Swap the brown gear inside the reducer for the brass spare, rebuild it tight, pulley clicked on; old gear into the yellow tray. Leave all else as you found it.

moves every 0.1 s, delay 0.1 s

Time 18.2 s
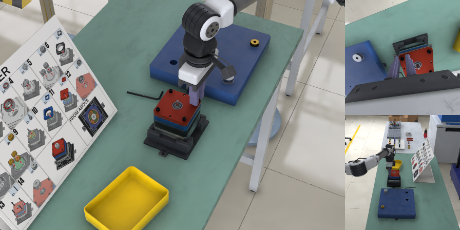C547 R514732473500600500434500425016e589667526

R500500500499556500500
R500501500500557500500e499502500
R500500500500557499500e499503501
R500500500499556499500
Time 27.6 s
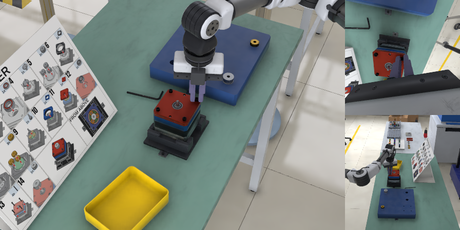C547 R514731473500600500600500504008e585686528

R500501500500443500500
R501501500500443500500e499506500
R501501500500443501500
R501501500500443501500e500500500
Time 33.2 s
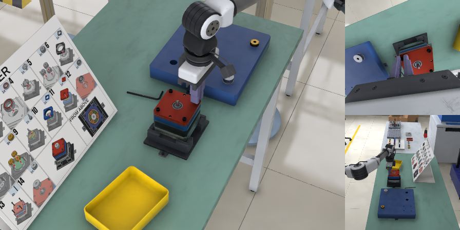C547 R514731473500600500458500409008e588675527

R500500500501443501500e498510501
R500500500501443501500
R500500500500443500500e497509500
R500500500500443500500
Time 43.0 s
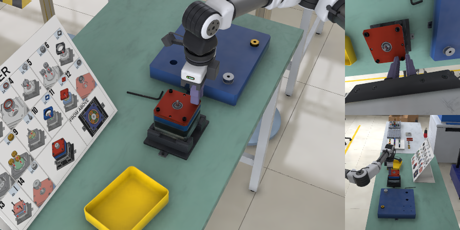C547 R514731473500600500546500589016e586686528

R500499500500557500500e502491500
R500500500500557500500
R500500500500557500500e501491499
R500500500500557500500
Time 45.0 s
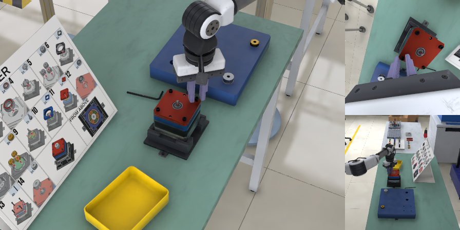C547 R514731473500600500401500485016e589668526

R500500500500555500483
R500500500500542500500e502489497
R500500500500524500500
R500500500500492500500
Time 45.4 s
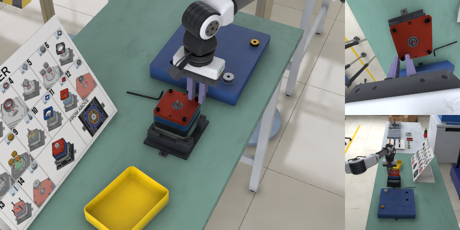C547 R514731473500600500413500550012e589666525

R500500500500463500500e500510504
R500500500500449500500
R500500500500446500500e499513504
R500500500500446500500
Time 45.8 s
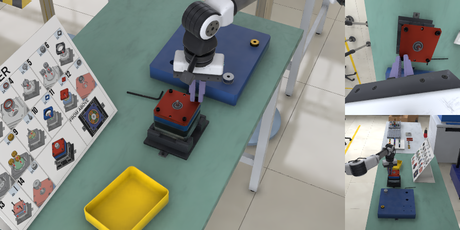C547 R514731473500600500400500502008e588669526

R500500500500446501500e498513503
R500500500500446500500
R500500500500446500500e498511502
R500500500500446500500
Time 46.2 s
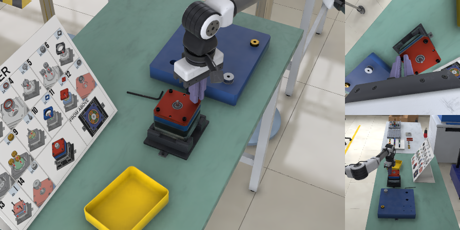C547 R514731473500600500427500432008e588674527

R500501500500446501500e499510502
R500501500500446501500
R500501500500446500500e498509501
R500501500500446500500
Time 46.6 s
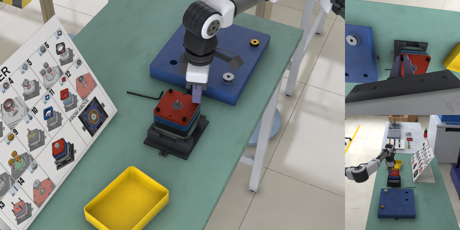C547 R514731473500600500496500400008e587679528

R500501500500446500500e499508501
R500501500500446500500
R500501500500446500500e498508500
R500501500500446501500
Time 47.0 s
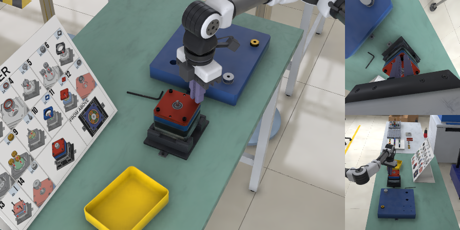C547 R514731473500600500573500432008e586683528

R500501500500446501500e498508500
R500501500501446500500
R500501500501446500500e499504500
R500501500500446500500
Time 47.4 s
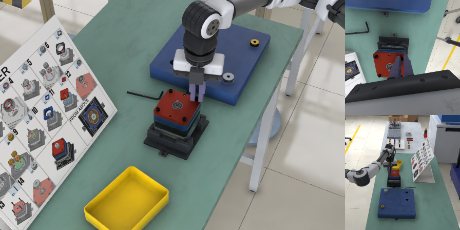C547 R514731473500600500600500493008e586686528

R500500500500446500500e499505500
R500500500500446501500
R500499500500448501500e499506500
R500499500500460500500e500500500
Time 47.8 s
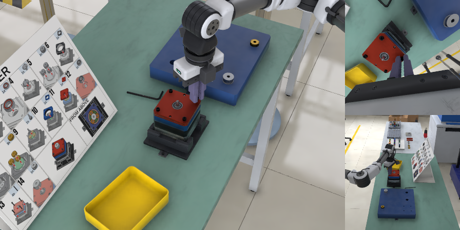C547 R514731473500600500570500571008e585689528

R500499500500474500500e501494500
R500499500500487500500
hold
hold
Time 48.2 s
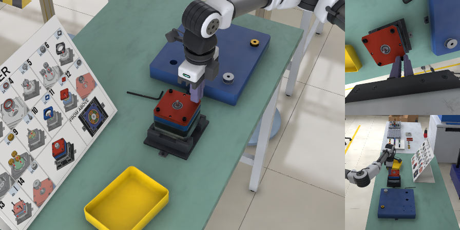C547 R514730473500600500551500586008e585688528

R500501500500500500510
R500502500500500500509
hold
R501500500500501500500
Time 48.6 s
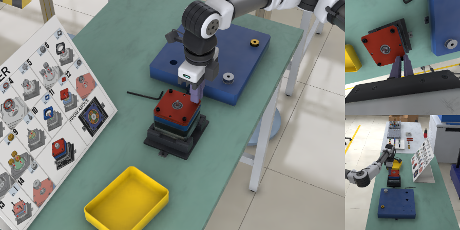C547 R514731473500600500551500586013e585688528

R500499500500506500500
R500498500500514500500e501495500
R500496500500527500500
R500493500500538500500e501489499
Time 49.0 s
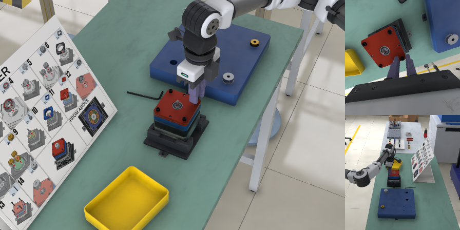C547 R514730473500600500562500578017e585687528

R499490500500547500500e500487498
R498488501500551500500e501485498
R496488502500553500500e500485497
R493488504500553499500e499485496
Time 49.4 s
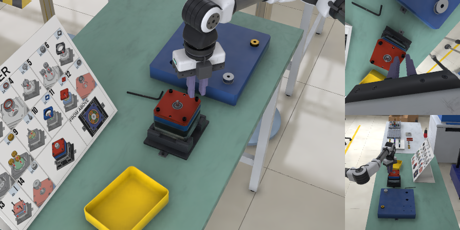C547 R514726474500600500597500522017e586682528

R490490505499553499500e497486495
R487492506499553500500e497487495
R485495507500553500500e496489494
R484497508500553500500e494490493
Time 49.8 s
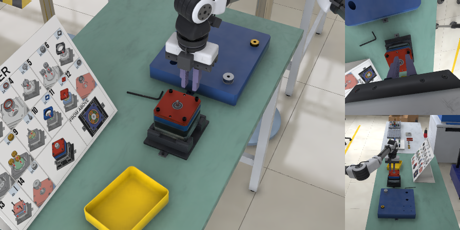C547 R508722476500600500581500441017e584675525

R484500508500553500500e495492494
R485501508500553500500e495492494
R487504507500553499500e495493494
R489506506500554500500e496494495
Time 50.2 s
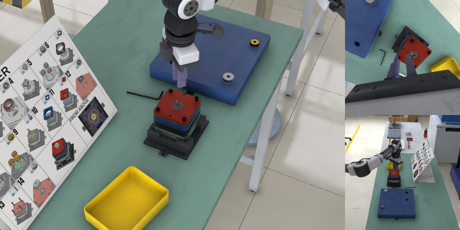C547 R502722479500600500518500402017e582672523

R491509504500553500500e497496496
R493510503500553500500e498496497
R494510502499553500500e499497498
R496510502500553500500e500495498
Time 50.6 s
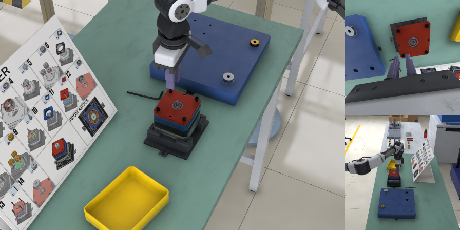C547 R499726481500600500453500412017e581671521

R498509501500553500500e501494498
R500508500500553500500e501493498
R500507500500553500500e502492498
R500506500500553500500e500500500
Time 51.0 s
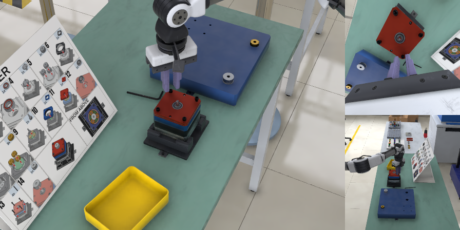C547 R499730481500600500405500469017e581668520

R500505500500550500500e500506502
R500504500499545500500e501503502
R500502500499534500500
R500501500500522500483
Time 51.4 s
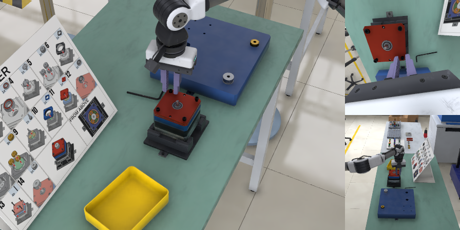C547 R499732481500600500407500536017e581669520

R500501500500510500500
R500500500500503500500
hold
hold
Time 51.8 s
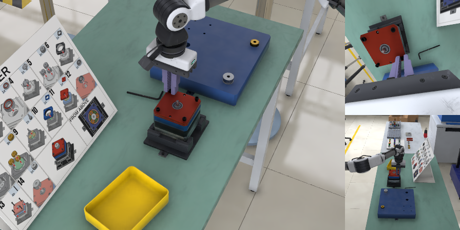C547 R499732481500600500412500548009e581668520

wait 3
R500500500500477500500
R500500500500454500500e498509502
R500500500500443500500
R501500500500442501500e499509503
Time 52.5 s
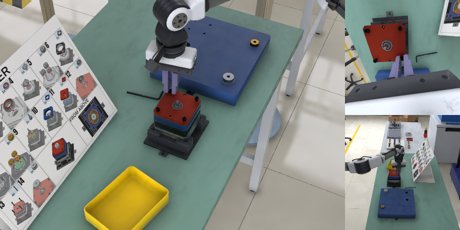C547 R499732481500600500402500519008e580670521

R501500500500442501500
R501500500500442500500e499509502
R501500500501442500500
R501500500501442500500e499510502
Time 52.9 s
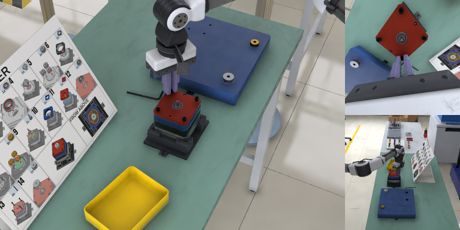C547 R498732481500600500420500440008e580674522

R502500500500442500500e500507502
R502500501500442500500
R502500501501442500500
R501500501501442500500e497508500
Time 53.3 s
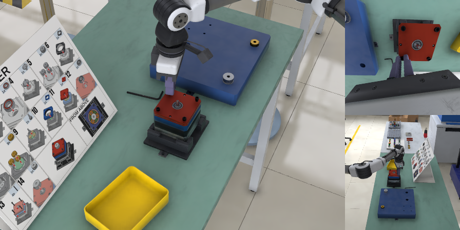C547 R498732481499600500490500400008e580678523

R501500501501442499500
R501500501501442500500e499504500
R501500502501442500500
R501500502501442500500e500505501
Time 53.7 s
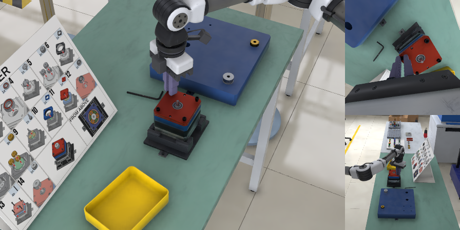C547 R498732481500600500567500426008e579681523

R501500502501442500500
R501500502501443501500e500504501
R501500502501443501500
R500500502501442501500e501503501
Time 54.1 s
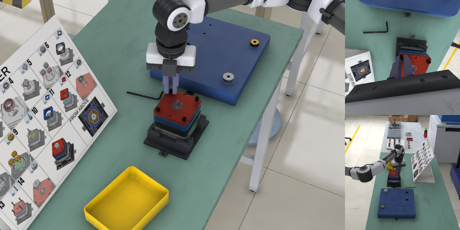C547 R499732481500600500600500509008e579684523

R500500502501442500500
R500500502501442500500e500502500
R500500502500442501500
R500500502500442501500e501502501
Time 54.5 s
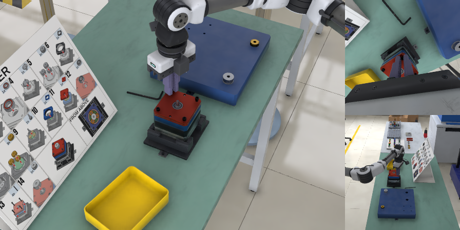C547 R499732481500600500568500573008e578686523

R499500502501442501500
R499500502501445501510
R499500502501458500508e500502500
R499501501500473500500
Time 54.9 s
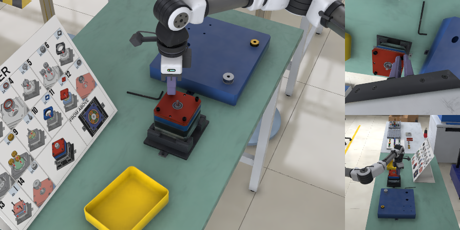C547 R499731481500600500493500600008e578688523

R500501501500487500500
hold
hold
hold
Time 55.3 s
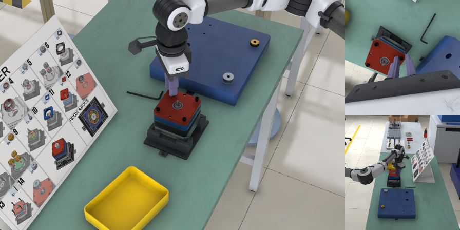C547 R499732481501600500468500595016e578688523

hold
hold
R499500500500522500500
R499500500500544500500e501495500
R500500500500556500500
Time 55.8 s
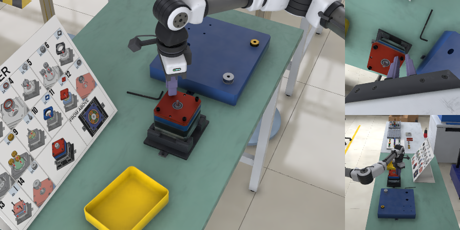C547 R498732481500600500498500600016e578687523

R501500500500557500500
R501500499500557500500e502496501
R500500500500556499500
R500500500500556499500e500494499
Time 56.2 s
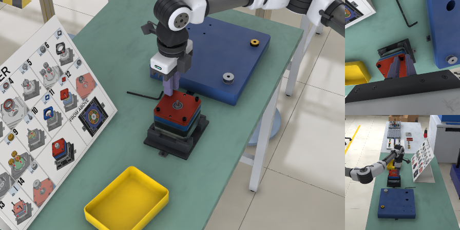C547 R499731481500600500571500571016e578685523

R499501500499557500500
R499500500500557500500e502493500
R500499500500556500500
R501499500500556499500e500493499
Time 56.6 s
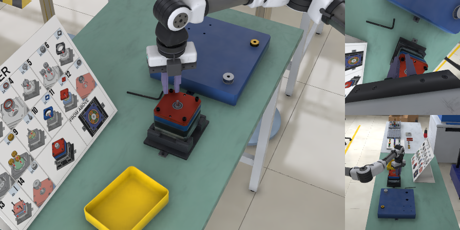C547 R499732481500600500600500497016e579683523

R500500500499557500500
R500500500500557500500e502493500
R500500500500557500500
R500500500500556499500e501493499
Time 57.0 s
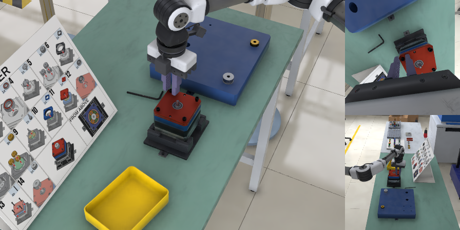C547 R499731481500600500567501426016e579681523

R500500500499556499500
R500500500499557500500e501491499
R500500500500557500500
R500500500500557500500e500491498
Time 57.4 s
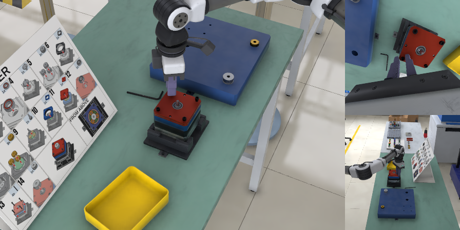C547 R499732481500600500502500400016e579679523

R499500500500556500500
R500499500500556500500e501491498
R501500500499557500500
R500500500499557500500e502489498
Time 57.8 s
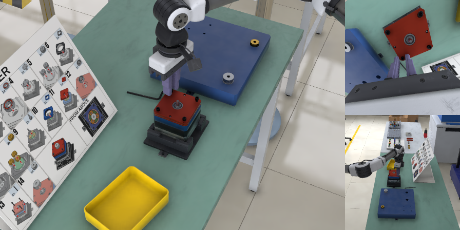C547 R499732481500600500422500437016e580675522

R500500500499556500500
R500499500500556499500e501488497
R500500500500557500500
R500500500500557500500e501488496
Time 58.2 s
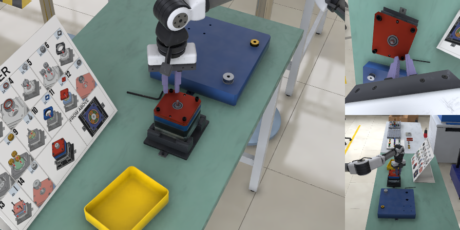C547 R499731481500600500401500513016e580670521

R500500500499554500483
R499499500499542500500
R500500500500523500500
R499500500500490500500e500499500
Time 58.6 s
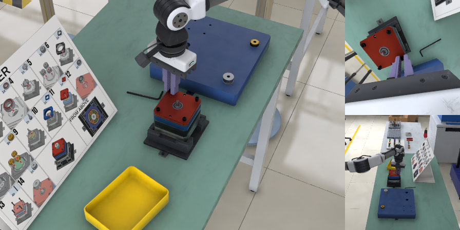C547 R499731481500600500425500566008e581668520

R499500500500461500500
R500500500500446500500e499510503
R500500500500442501500
R500500500500442501500e499510503
